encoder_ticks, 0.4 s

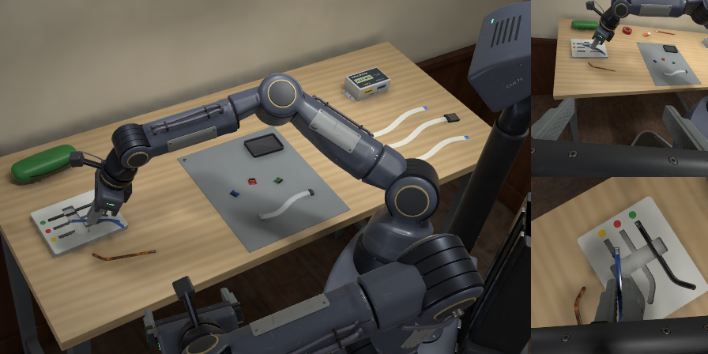R joints -2 70 39 53 -63 59 16, 696 -3 57, 35 15 -92, 43 -91 2, 6. L joints 37 -5 -3 100 39 86 81, 369 315 311, 40 -73 -55, -82 -56 15, 110. Torso joints 509. Camera 171 953 1250, 12 -71 -69, -95 -28 12
2026,2847,2490,2647,1326,2714,2235,6,2466,1994,2017,3186,2497,3028,2975,110,509

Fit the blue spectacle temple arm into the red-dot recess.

2031,2932,2560,2455,1379,2780,1877,0,2466,1994,2017,3186,2497,3029,2974,110,509
